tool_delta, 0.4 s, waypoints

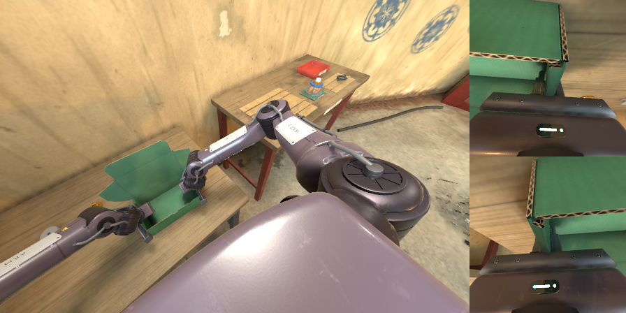R -208 681 358, -30 87 40, -79 0 -61, 9. L -393 684 215, -29 88 39, -80 0 -60, 12. Base. Head -38 53. Camera 708, 0 80 61, 100 0 0

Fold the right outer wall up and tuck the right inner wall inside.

R508499514500500500515 L505501509500498500500 B500500500
